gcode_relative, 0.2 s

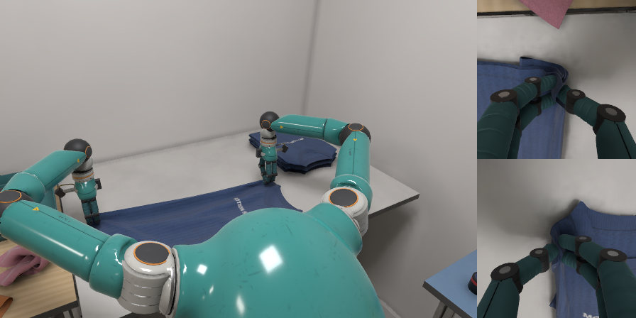R 573 -302 841, -2 0 -100, -100 1 2, 0, tips 0 -6 146, 12 10 146, -12 12 147. L 580 320 841, -3 0 -100, 100 -1 -3, 0, tips 0 8 145, 12 -7 146, -12 -6 146. Base. Camera -372 286 1531, 79 -39 -48, -43 -90 3

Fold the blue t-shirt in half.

T1 G91 G1 X4.2 Y-0.1 Z-1.0
T2 G91 G1 X4.8 Y0.4 Z-1.1 A0.0 B0.7 C0.0 S0.0
